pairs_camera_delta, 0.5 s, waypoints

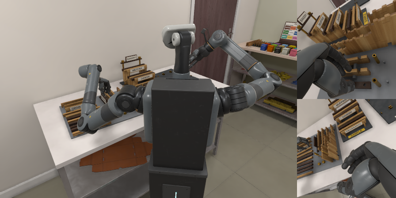R 222 -208 1132, -71 68 -16, -16 6 98, 30, tips 17 24 124, 26 70 125, 6 70 125, -15 71 121. L -296 -43 1335, 8 87 48, -50 45 -74, 21, tips 17 -28 124, 25 -65 125, 6 -65 124, -14 -65 121. Base. Camera 728, -3 -88 -48

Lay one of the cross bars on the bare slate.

R: position x=-2 y=+1 z=-1 rotation rx=+0.1 ry=+0.0 rz=-0.1 grip=+1 thumb thumb_x=-1 thumb_y=+0 thumb_z=+0 index index_x=+0 index_y=+0 index_z=+0 middle middle_x=+0 middle_y=+0 middle_z=+0 ring ring_x=+0 ring_y=+0 ring_z=+0 | L: position x=-2 y=+1 z=-1 rotation rx=+0.1 ry=+0.0 rz=-0.1 grip=-1 thumb thumb_x=+0 thumb_y=+0 thumb_z=-1 index index_x=+0 index_y=+0 index_z=+0 middle middle_x=+0 middle_y=+1 middle_z=+0 ring ring_x=+0 ring_y=+0 ring_z=+0 | base forward=+20 left=-1 turn_left=-7.3
